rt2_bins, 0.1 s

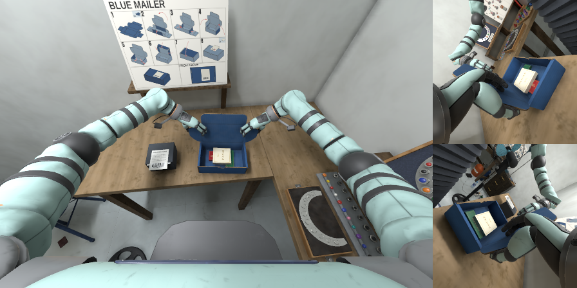R 519 -147 144, 13 20 -97, -25 95 16, 45, tips 12 10 104, 18 68 105, 3 68 105. L 525 86 143, 11 -21 -97, 30 94 -17, 46, tips 12 -9 104, 17 -68 105, 4 -68 105. Base. Head 0 52. Camera 85 -1 660, 59 0 -81, 0 -100 0

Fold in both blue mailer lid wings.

0 126 129 128 128 127 113 115 128 128 128 128 128 128 128 128 128 126 127 128 128 128 143 114 128 128 128 128 128 128 128 128 128 128 128 128 128 128
